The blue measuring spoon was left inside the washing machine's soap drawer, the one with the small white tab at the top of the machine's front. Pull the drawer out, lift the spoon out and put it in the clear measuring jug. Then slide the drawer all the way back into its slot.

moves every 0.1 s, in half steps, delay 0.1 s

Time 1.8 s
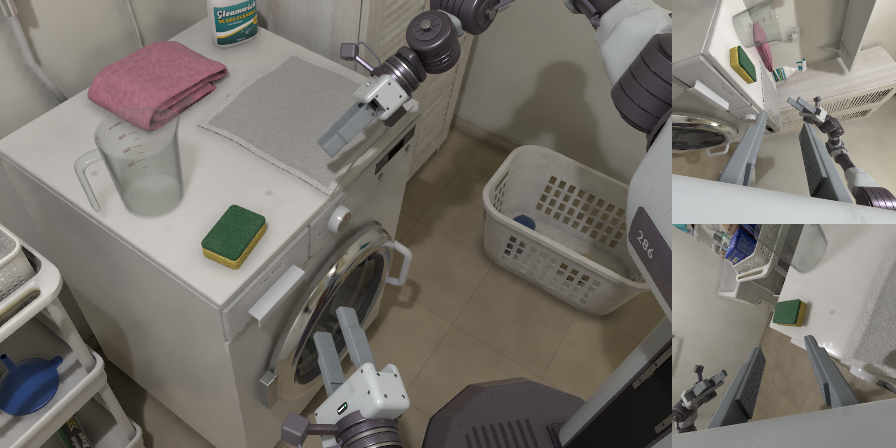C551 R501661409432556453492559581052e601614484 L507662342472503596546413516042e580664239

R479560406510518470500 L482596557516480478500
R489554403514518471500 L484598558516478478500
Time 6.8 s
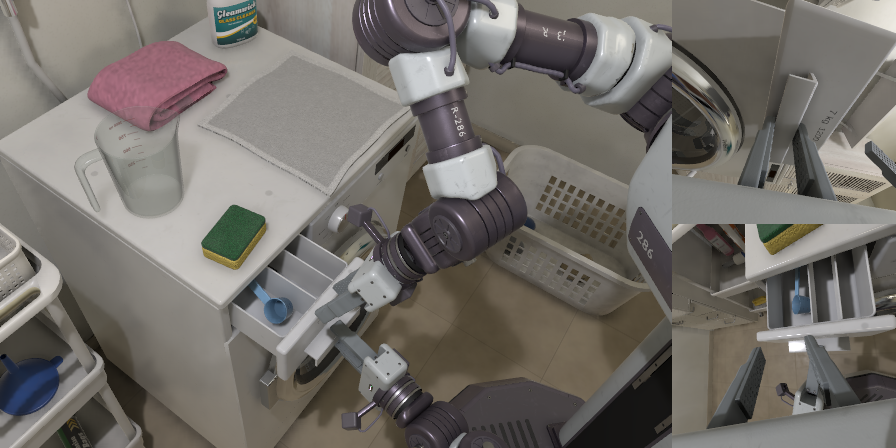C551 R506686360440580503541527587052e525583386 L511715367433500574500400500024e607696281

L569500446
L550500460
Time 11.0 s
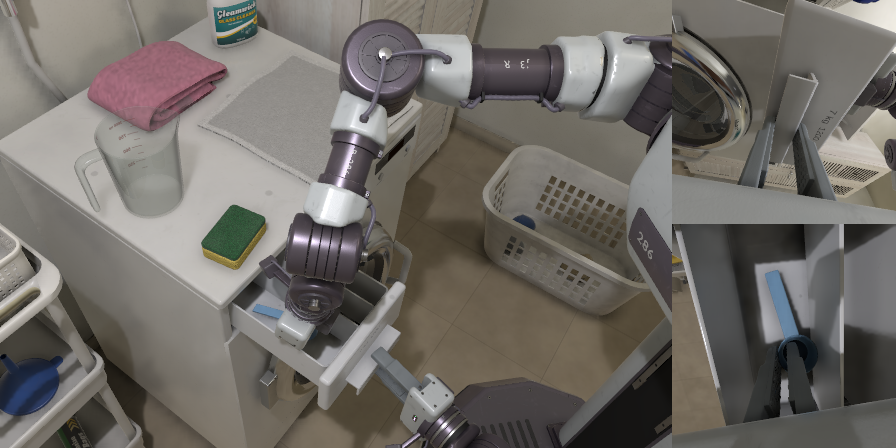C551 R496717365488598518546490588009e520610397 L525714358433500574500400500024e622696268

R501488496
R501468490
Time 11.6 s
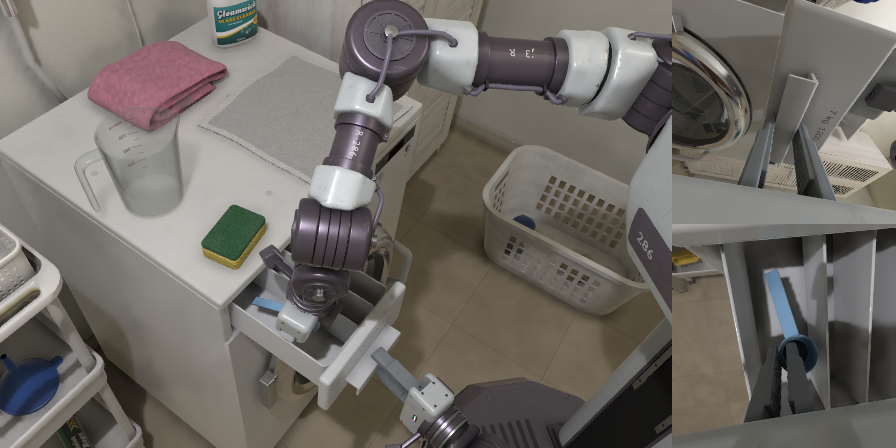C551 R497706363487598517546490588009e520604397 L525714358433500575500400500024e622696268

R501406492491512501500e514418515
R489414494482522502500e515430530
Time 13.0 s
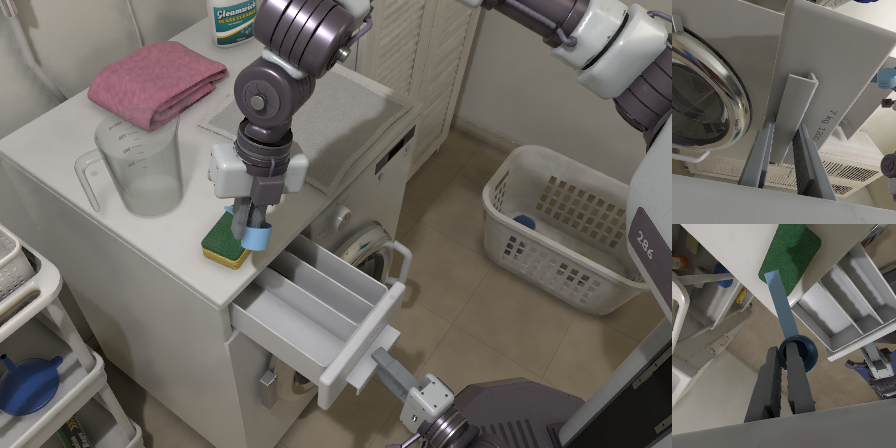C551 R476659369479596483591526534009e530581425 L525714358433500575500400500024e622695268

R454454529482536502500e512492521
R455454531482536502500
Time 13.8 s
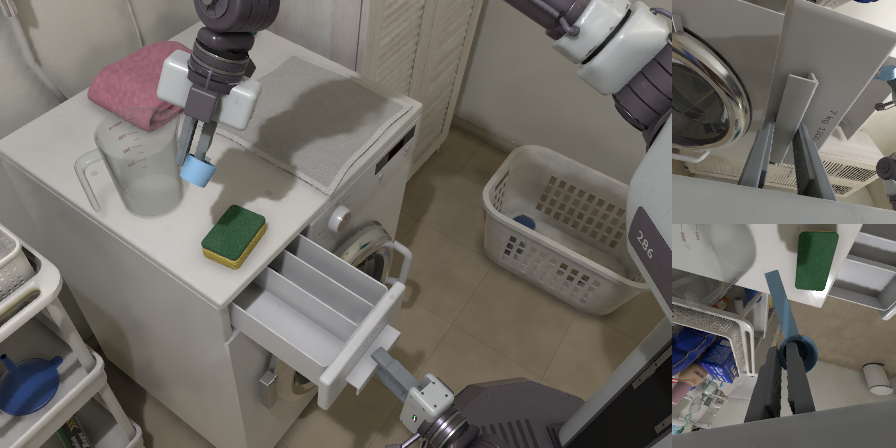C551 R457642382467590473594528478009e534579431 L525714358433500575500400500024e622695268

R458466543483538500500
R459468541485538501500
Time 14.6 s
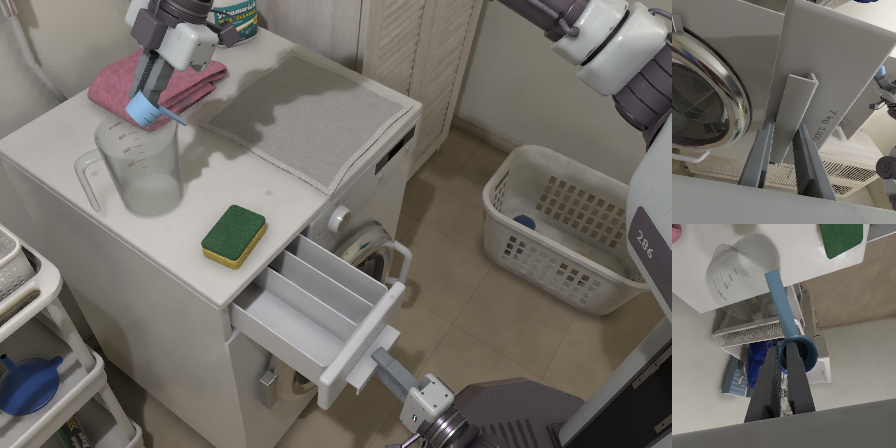C551 R440632400454585473569516430009e533580431 L525714358433500575500400500024e622695268

R462496548484538503500
R462500548484538503500
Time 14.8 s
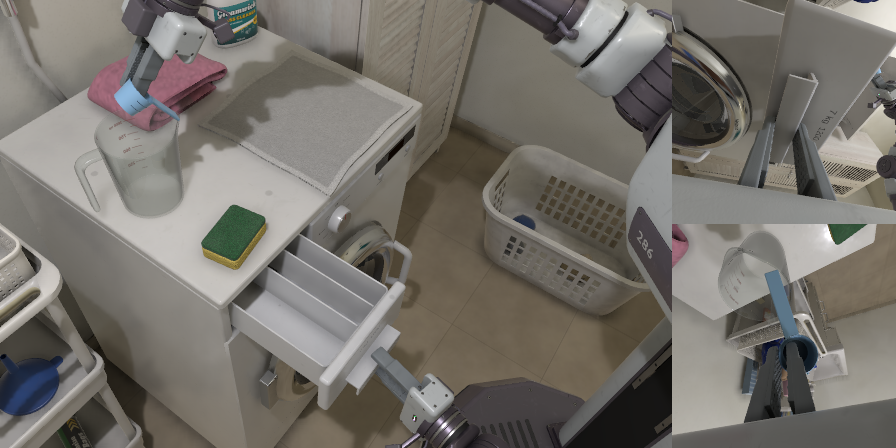C551 R436632405450583475560512421009e532581429 L525714358433500575500400500024e622695268

R465502545484536503500
R469502542485532501500
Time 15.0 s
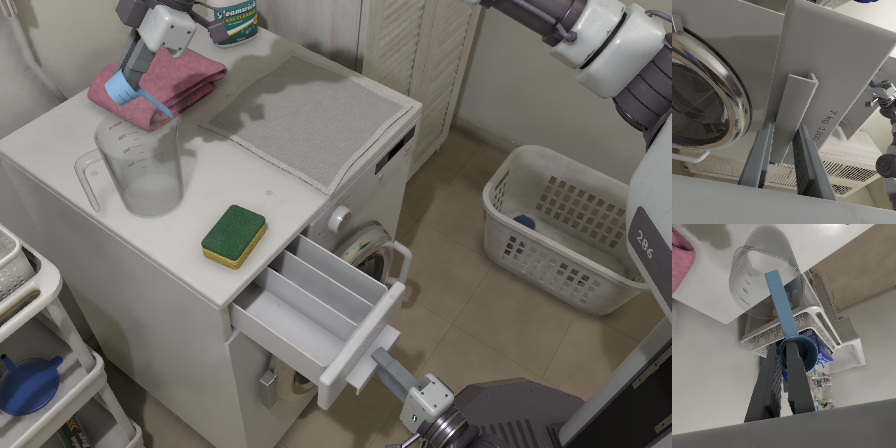C551 R432632410447581477549507413009e531582428 L525714358433500575500400500024e622695268

R475504536489528502500
R483502524491520501500
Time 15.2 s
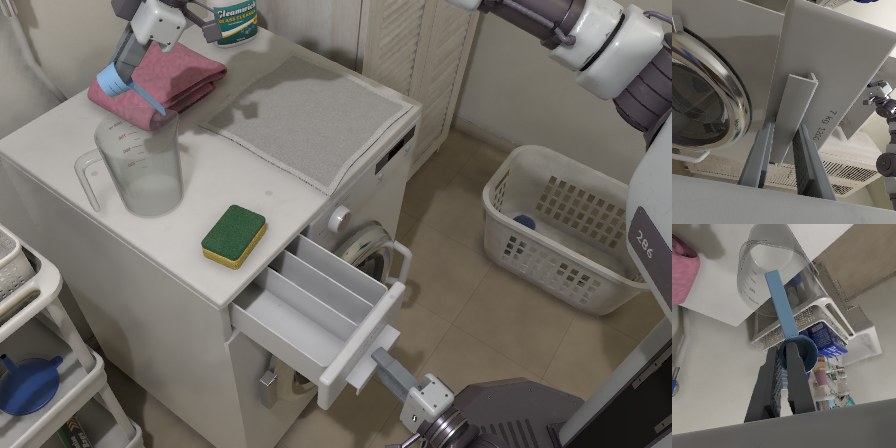C551 R429633415444580478539503408009e530584426 L525714358433500575500400500024e622695268

R493502514495512502500
R499498504e498502495
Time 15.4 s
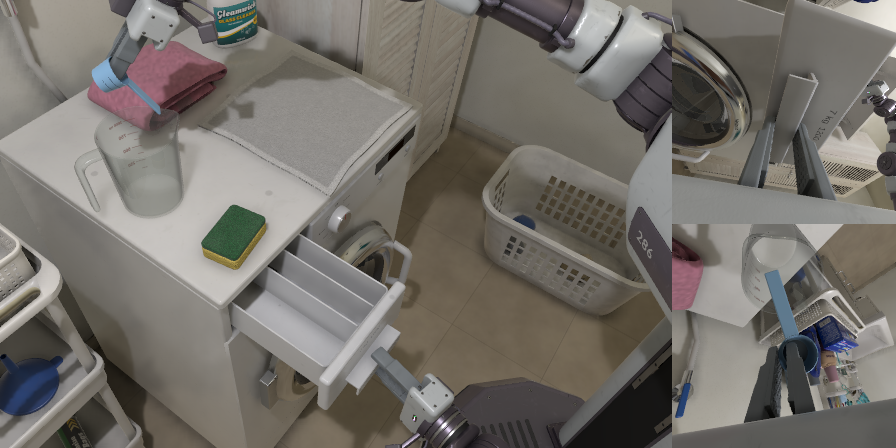C551 R427633417442579480533500406009e529585425 L525714358433500575500400500024e622695268

Re499502497
hold
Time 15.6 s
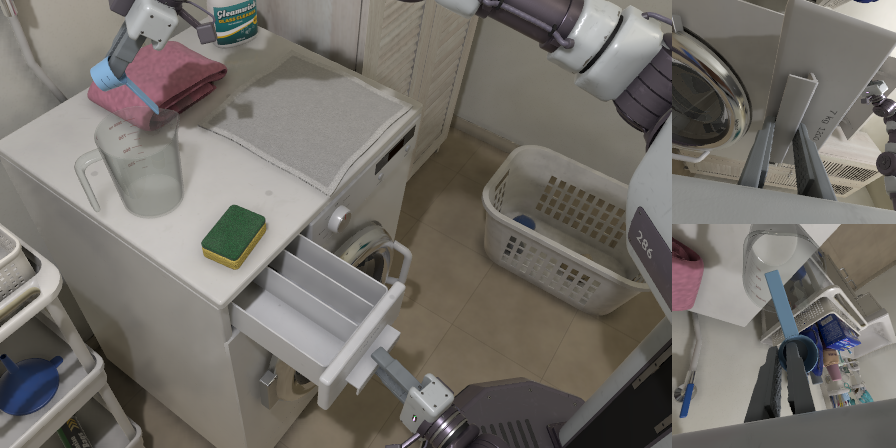C551 R426633418442579480533500405009e529585425 L525714358433500575500400500024e622695268

hold
R505500498
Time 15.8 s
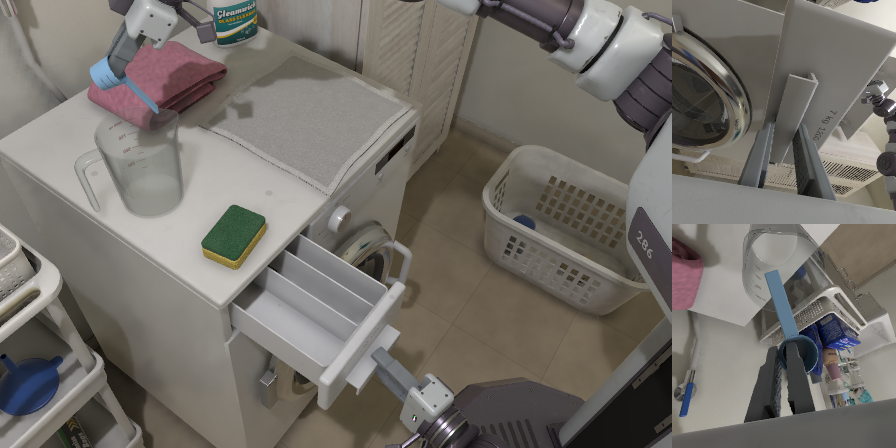C551 R426633417441579480533500405009e529585425 L525714358433500575500400500024e622695268

hold
R505510498501502498500
R504528493
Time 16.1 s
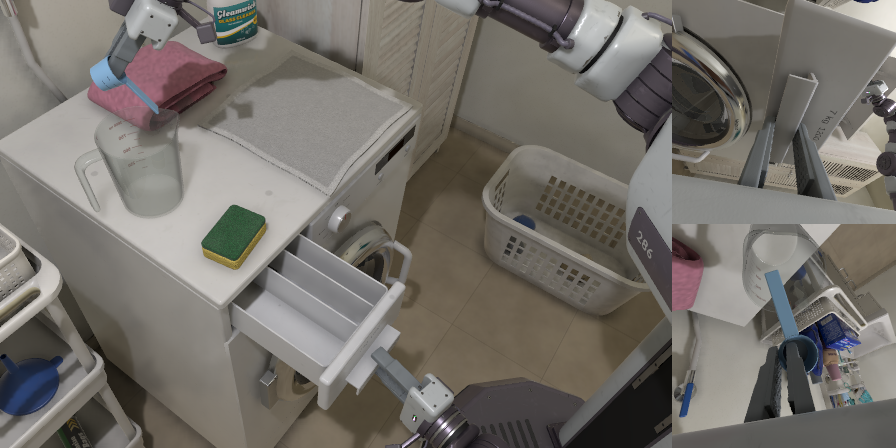C551 R426633418442579480533500405009e529585425 L525714358433500575500400500024e622695268

R504552489501500496500
R503572486
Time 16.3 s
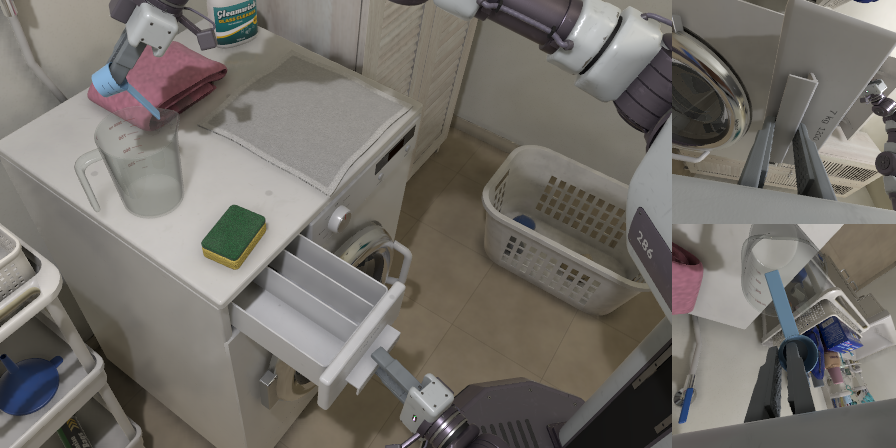C551 R426637417442579481532500405009e529586425 L525714358433500575500400500024e622695268

R501584485501500496500
R502582488501500496500
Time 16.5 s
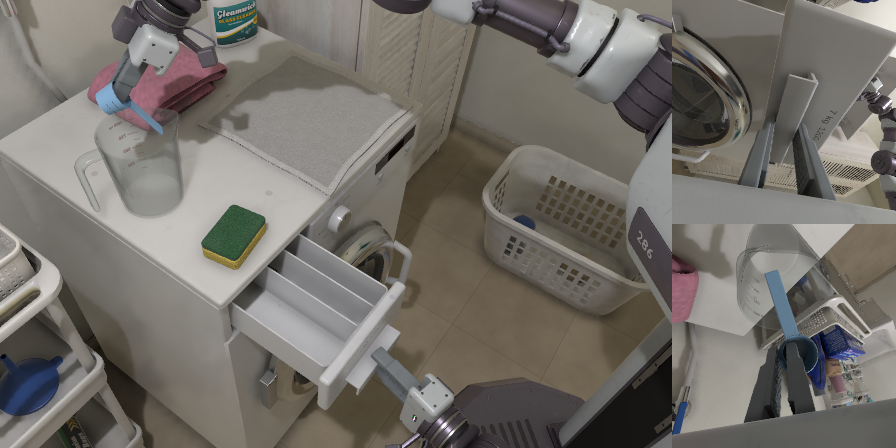C551 R426643416443580481532500405009e528590427 L525714358433500575500400500024e622695268

R503572491501500496500
R504564493
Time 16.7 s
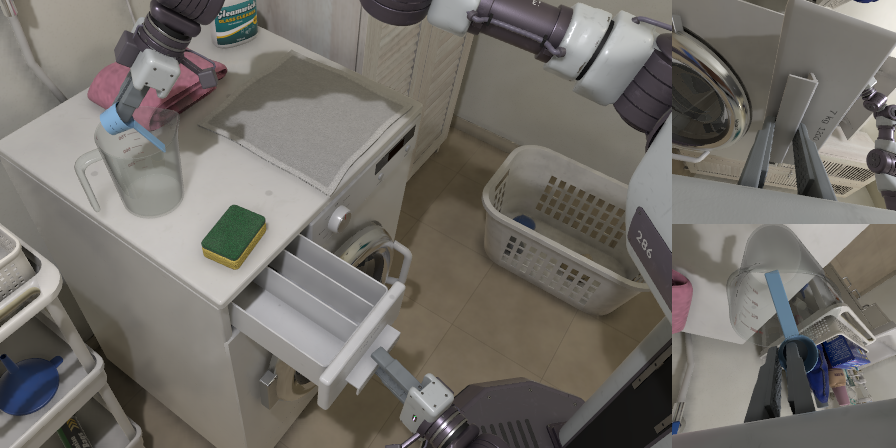C551 R426653415445581481532500405009e527595427 L524714358433500575500400500024e622695268

R504558495501500498500
R505556498501500496500e491528489
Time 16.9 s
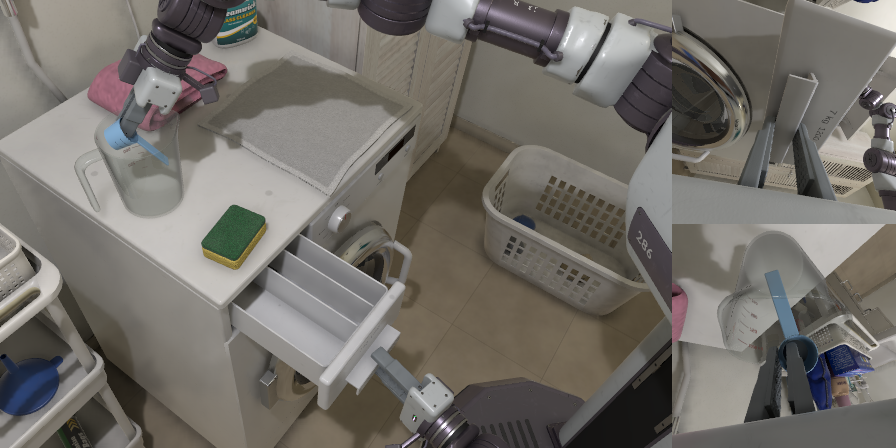C551 R426659415445582481532500405009e527598428 L524714358433500575500400500024e622695268

R504550495e492526487
R505542498e495524490
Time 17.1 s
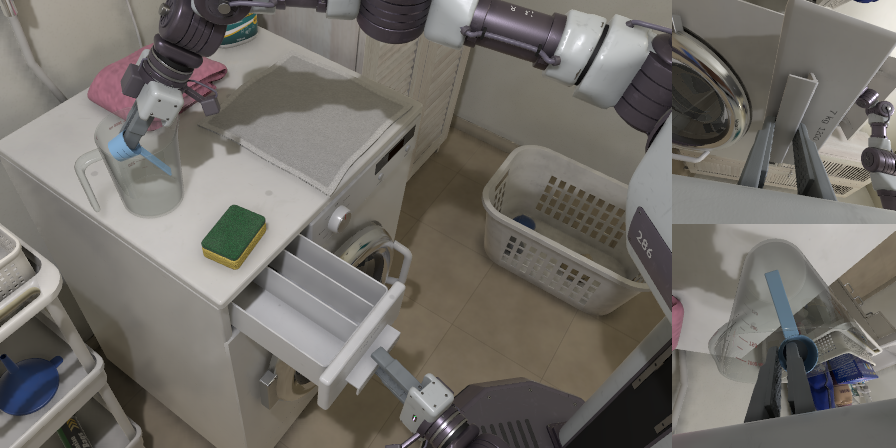C551 R426664414446582481532500405009e526601427 L524714358433500575500400500024e622695268

R505528498e495518490 Le500502506
Re499510491
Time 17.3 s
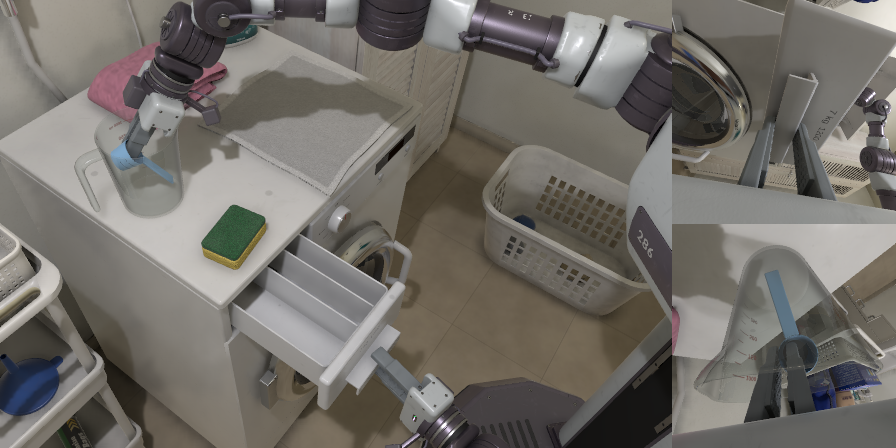C551 R426669414447583482532500405009e526604427 L524714358433500575500400500024e622695268

Le497510501
R503494497500500500500e496498492
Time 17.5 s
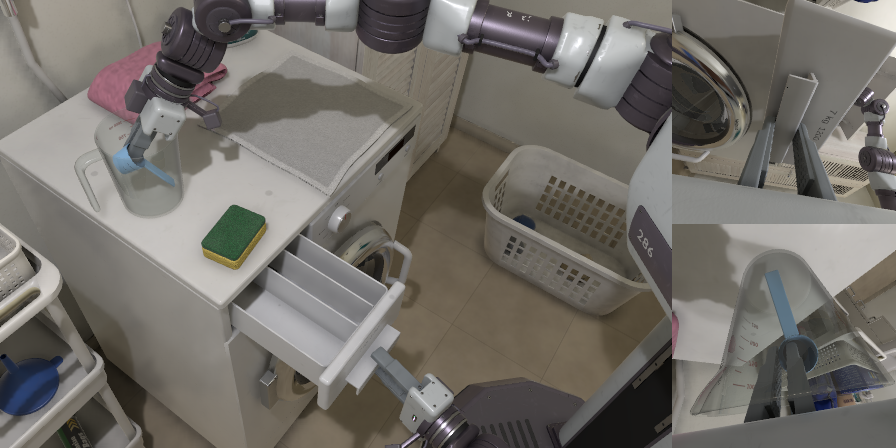C551 R426670414447583482532500405009e526605427 L524714358434500575500400500024e622695269

hold
hold
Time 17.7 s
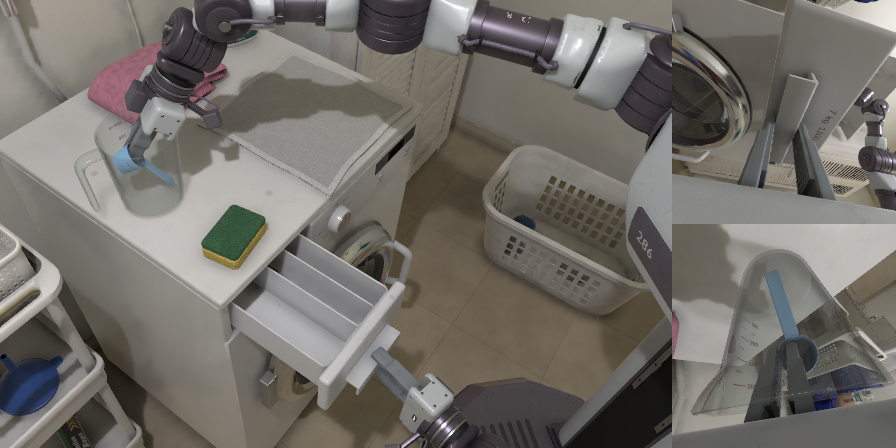C551 R426671414447583482532500405009e526605427 L524714358433500575500400500024e622696269

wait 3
R505498498
R508498496
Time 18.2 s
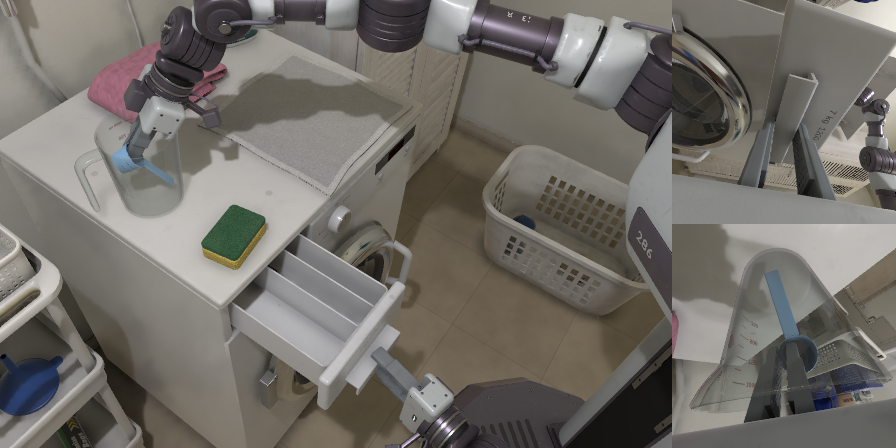C551 R426670414447583482532500405009e526604427 L524714358433500575500400500024e622696269

hold
hold
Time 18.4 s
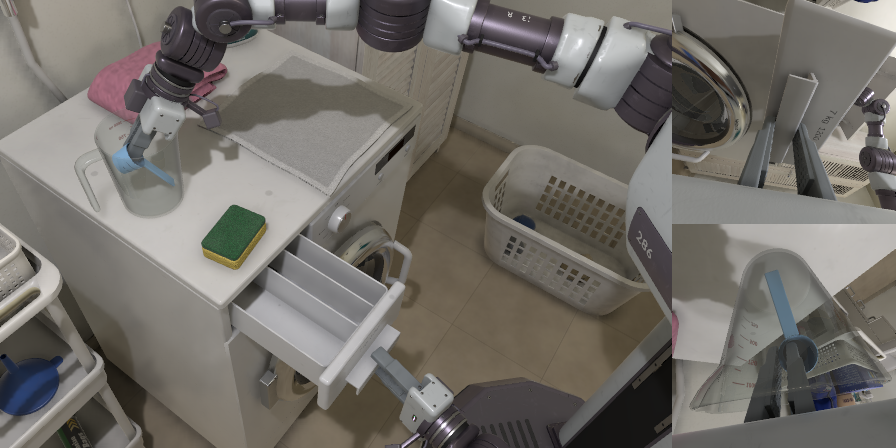C551 R426670414447583482532500405009e526604427 L524714358434500575500400500024e622696269

hold
R503498497500500500515
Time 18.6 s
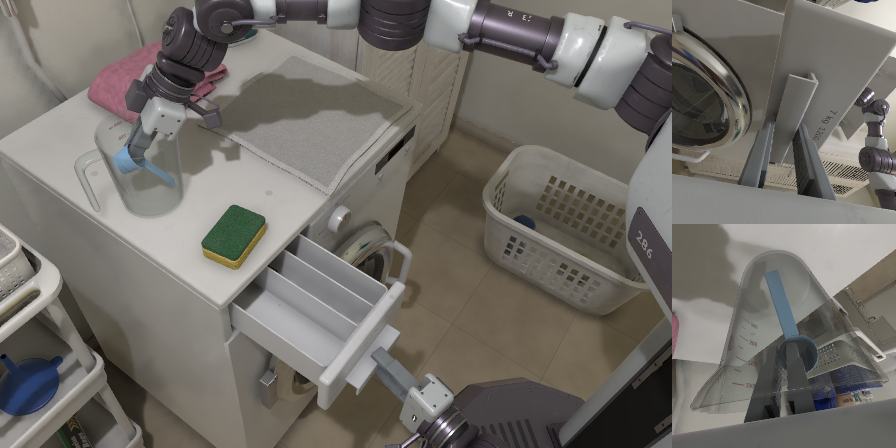C551 R426670414447583482532500405009e526604428 L524714358434500575500400500024e622696269

hold
hold
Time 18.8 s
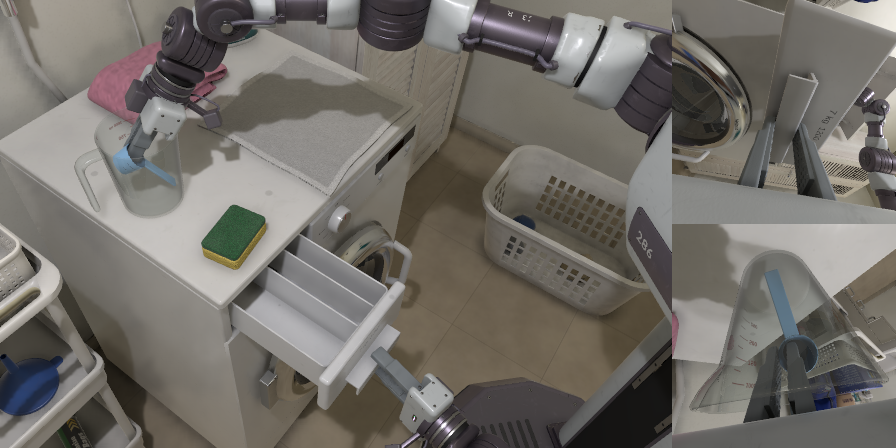C551 R426670414447583482532500405012e526604427 L524714358434500575500400500024e622696269

hold
R506494500
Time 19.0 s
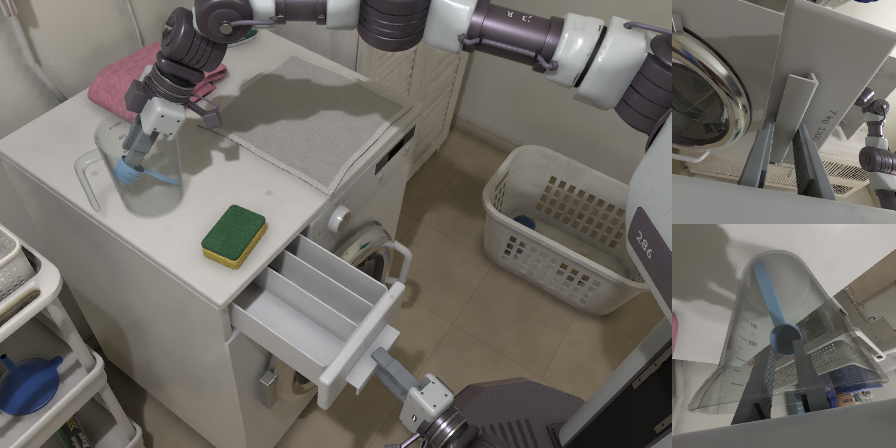C551 R426670414447583482532500405023e526604427 L524714358434500575500400500024e622696269

R514484503
R523470506
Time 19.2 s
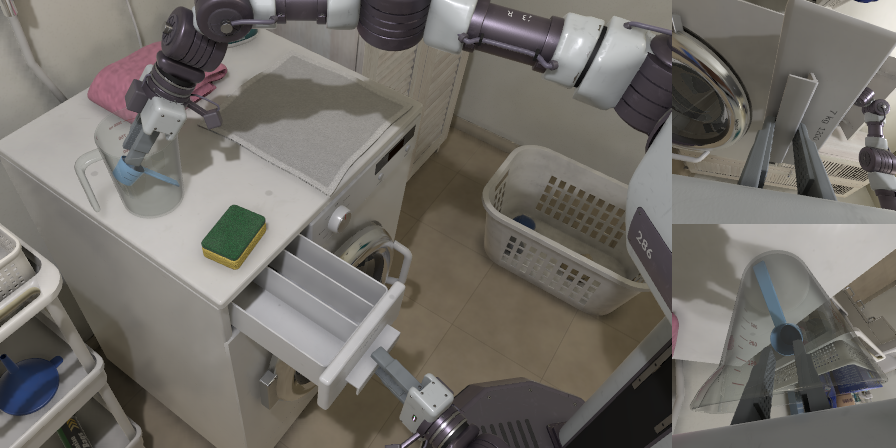C551 R427670414447583482532500405024e526604427 L524714358434500575500400500024e622696269

R532460507
R533452507 L496500499
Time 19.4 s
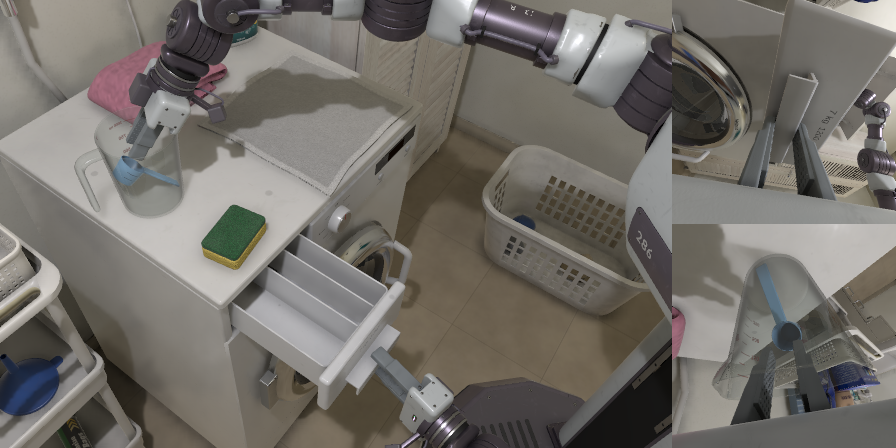C551 R429667415447583482532500405024e528603431 L524714358434500575500400500024e622696269

R532440507 L482500509
R530428506 L463500521
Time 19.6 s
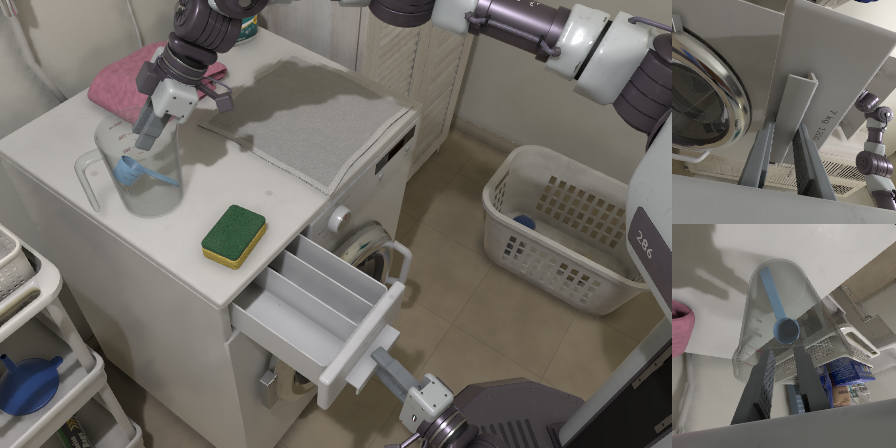C551 R432662416447583482532500405024e530601436 L524714358434500575500400500024e622696269

R526426505 L440500539
R521434505 L424500550
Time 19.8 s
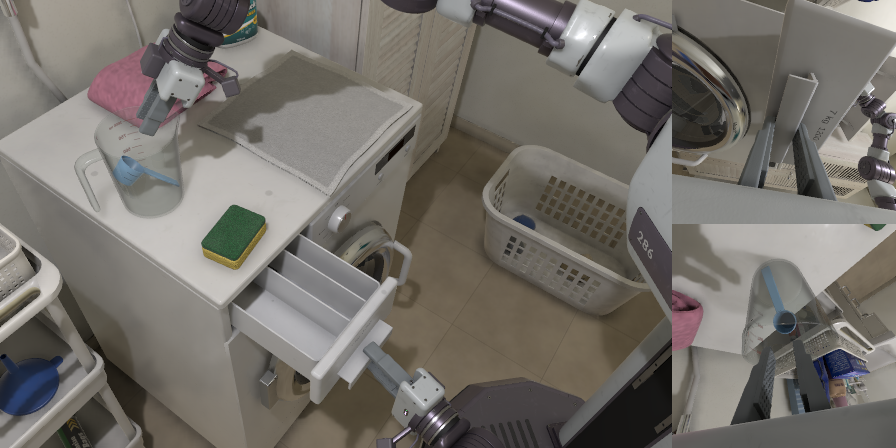C551 R435655417447583482532500405024e532597439 L520714361434500575500400500024e619696271

R516450503 L412500559
R510464501 L409500562
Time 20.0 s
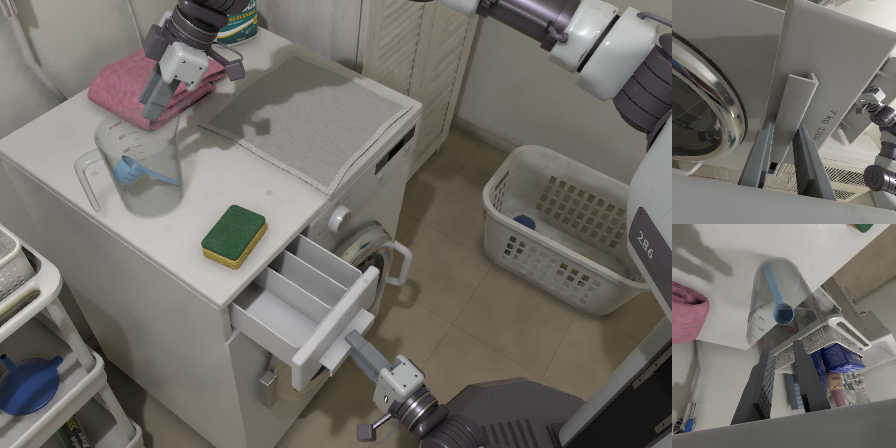C551 R436648417447583482532500405024e534594440 L512714366434500575500400500024e612696276

R507480498 L409500562
L412500561
